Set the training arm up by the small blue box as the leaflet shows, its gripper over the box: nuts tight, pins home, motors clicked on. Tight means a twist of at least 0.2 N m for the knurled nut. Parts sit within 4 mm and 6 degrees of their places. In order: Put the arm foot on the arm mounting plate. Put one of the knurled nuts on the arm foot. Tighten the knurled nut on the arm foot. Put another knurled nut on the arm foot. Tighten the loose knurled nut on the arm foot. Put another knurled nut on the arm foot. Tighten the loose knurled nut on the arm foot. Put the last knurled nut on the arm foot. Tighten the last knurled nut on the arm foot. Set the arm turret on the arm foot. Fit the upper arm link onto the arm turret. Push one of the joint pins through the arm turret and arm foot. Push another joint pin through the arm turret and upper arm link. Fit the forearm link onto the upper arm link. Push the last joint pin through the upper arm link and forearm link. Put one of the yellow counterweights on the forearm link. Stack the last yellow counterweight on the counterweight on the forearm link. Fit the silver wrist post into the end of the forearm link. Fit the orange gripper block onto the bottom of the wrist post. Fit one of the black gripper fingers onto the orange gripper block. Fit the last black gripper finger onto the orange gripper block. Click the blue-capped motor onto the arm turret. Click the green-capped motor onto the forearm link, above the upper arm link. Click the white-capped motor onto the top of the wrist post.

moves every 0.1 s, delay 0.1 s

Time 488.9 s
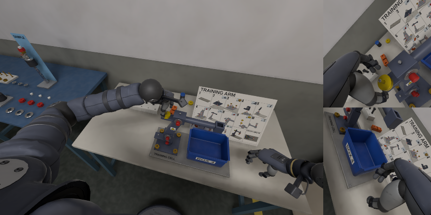C549 R597646295500600500455500590041t515518624i523575625m506575626r490540566l479539560e637560210 L504617348499600499458499409053t515487625i524419626m506419625r490459564l478461559e416588317 E519548

L500496501
Lr500500501
L500500500
R500498500 L500499499
R500488500 L500492499
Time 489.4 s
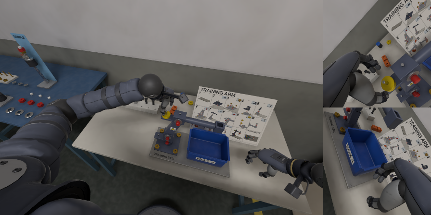C549 R597646295500600500455500590041t515518624i523575625m506575626r490540566l479539560e637560210 L504615348499600499458499409053t515487625i524419626m506419625r490460566l479461559e416587317 E519548

R500476500 L500484500
R500462499 L500478500e503488507
R499451499 L500476500
R499444500 L500480500
R500442500 L500486499
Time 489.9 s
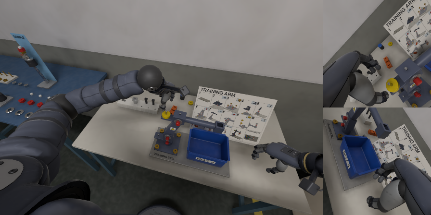C549 R597628295500600501455500590041t515518624i523575625m506575626r490540566l479539560e637555203 L504605349499600499458499409053t515487625i524419626m506419625r490460566l479461559e418583321 E519548

R500447500 L500492500
R500455500
R500467500
R500478500
R500489500
